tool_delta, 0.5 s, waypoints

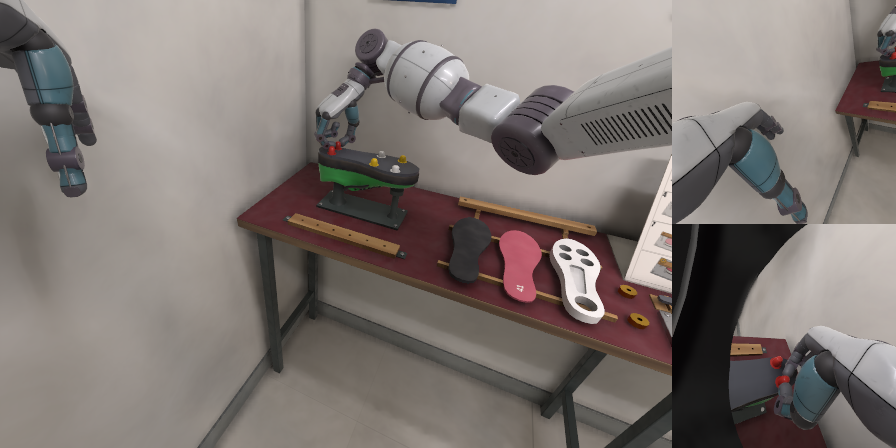R 13 339 841, 1 100 0, -89 1 -45, 2, tips 24 41 133, 27 72 134, 9 54 89. L -293 161 352, 0 100 0, 51 0 -86, 119, tips 21 13 152, 30 -130 154, 6 -130 154. Base. Camera 497, 2 58 82, 100 -4 0

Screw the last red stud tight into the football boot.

R502495501500501620499t501505498i501496498m500500494 L500501500 B500500500
